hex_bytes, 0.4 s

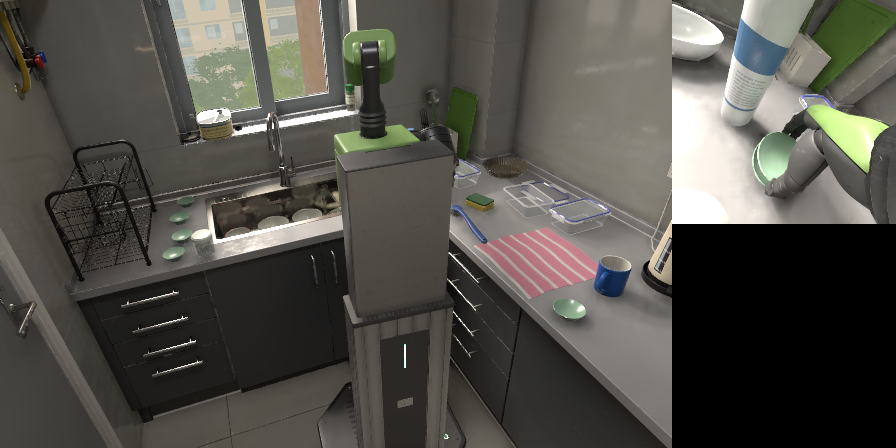R 339 846 1730, -3 100 2, 46 0 89, 71, tips 15 4 125, 24 91 126, 7 90 125, -11 43 56. Base. Camera 1710, -4 51 86, 100 8 0

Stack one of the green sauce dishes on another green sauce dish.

8117FB8378087FE7E66A8800800800800800800800800800800800800800800800
